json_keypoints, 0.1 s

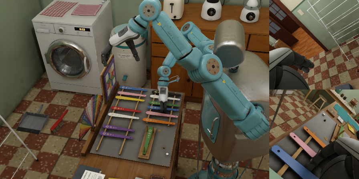R 288 -308 24, -1 3 -100, 33 95 3, 19, tips 15 29 124, 24 62 125, 7 64 125. L 534 51 636, 0 0 -100, -100 0 0, 96, tips 15 12 123, 21 -106 124, 4 -106 125. Base. Camera 574 945 1225, -7 -77 -63, -99 12 -4
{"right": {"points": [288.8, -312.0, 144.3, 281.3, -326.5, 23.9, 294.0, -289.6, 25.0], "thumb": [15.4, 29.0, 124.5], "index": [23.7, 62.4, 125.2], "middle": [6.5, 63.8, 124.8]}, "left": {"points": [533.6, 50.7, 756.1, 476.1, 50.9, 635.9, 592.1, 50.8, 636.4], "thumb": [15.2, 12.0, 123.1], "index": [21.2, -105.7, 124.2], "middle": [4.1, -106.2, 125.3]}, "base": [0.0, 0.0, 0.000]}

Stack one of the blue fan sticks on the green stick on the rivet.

{"right": {"points": [288.7, -312.2, 145.3, 283.8, -319.1, 25.1, 291.4, -297.0, 25.8], "thumb": [15.4, 34.8, 123.1], "index": [23.3, 59.7, 124.8], "middle": [6.5, 61.8, 124.5]}, "left": {"points": [533.6, 50.8, 756.2, 476.1, 51.0, 635.9, 592.1, 50.9, 636.5]}, "base": [-0.1, 0.0, 0.000]}
